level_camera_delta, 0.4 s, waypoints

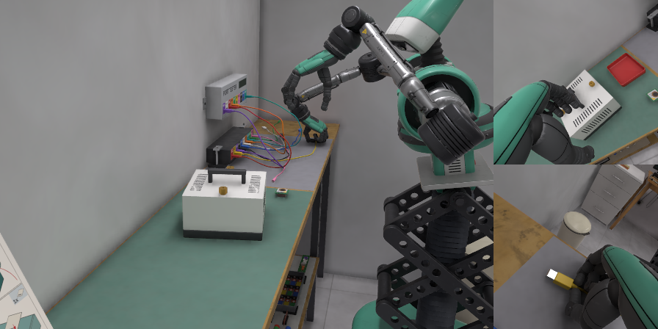R 287 543 1991, 2 98 21, 100 1 -10, 0, tips 18 37 106, 19 56 107, 6 43 74, -10 40 66, -21 39 59. L 151 231 1211, 0 100 0, 97 0 -26, 61, tips 15 -9 125, 21 -85 126, 4 -85 125, -12 -86 122, -27 -87 110. Base. Camera 538, 0 30 95, 100 -1 0

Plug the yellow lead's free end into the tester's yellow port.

R500501501t500503498i501494499m500500498r500500498l500500500 L500500500500500500501t500500500i500501500m500500500r500500500l500500500 B500500500
